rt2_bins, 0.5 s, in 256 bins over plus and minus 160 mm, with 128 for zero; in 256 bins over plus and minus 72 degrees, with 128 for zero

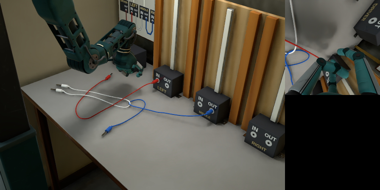R 499 133 908, 47 11 -87, 87 9 48, 34, tips 0 30 106, 20 12 152, -20 12 152. Base. Camera -310 -824 1638, 56 61 -56, 74 -67 1

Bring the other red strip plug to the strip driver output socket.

0 111 215 120 124 128 153 196 128 128 128 128 128 128 128 128 128 128 128 128
